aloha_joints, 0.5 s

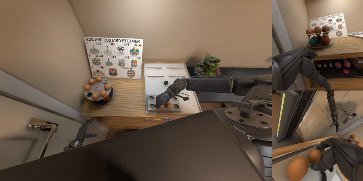R joints 48 77 -88 119 102 -46 -80, 288 -237 43, 0 0 -100, -25 97 0, 35, tips 13 16 104, 20 64 105, 5 63 105, -8 34 53, -18 33 48. L joints -53 26 6 121 92 -17 -38, 265 217 9, 27 -57 -78, -96 -9 -27, 81, tips 13 10 103, 18 -89 104, 3 -90 105, -11 -90 102, -24 -88 86. Torso joints 798. Base. Head -15 60. Camera 115 -17 631, 48 -13 -87, -26 -97 0
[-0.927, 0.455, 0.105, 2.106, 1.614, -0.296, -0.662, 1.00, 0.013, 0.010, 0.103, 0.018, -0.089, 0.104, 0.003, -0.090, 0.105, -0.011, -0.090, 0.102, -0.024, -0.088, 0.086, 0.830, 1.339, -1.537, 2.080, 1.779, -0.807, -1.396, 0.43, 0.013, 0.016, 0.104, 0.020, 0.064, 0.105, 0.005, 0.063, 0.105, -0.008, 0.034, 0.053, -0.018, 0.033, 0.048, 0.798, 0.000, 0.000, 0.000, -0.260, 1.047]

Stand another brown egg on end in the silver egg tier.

[-0.925, 0.456, 0.104, 2.104, 1.613, -0.295, -0.662, 1.00, 0.013, 0.010, 0.103, 0.018, -0.089, 0.104, 0.003, -0.090, 0.105, -0.011, -0.090, 0.102, -0.024, -0.088, 0.086, 0.974, 1.312, -1.455, 2.105, 1.840, -0.966, -1.274, 0.25, 0.013, 0.025, 0.102, 0.020, 0.058, 0.104, 0.005, 0.059, 0.104, -0.008, 0.034, 0.050, -0.018, 0.033, 0.045, 0.798, 0.000, 0.000, 0.000, -0.260, 1.047]
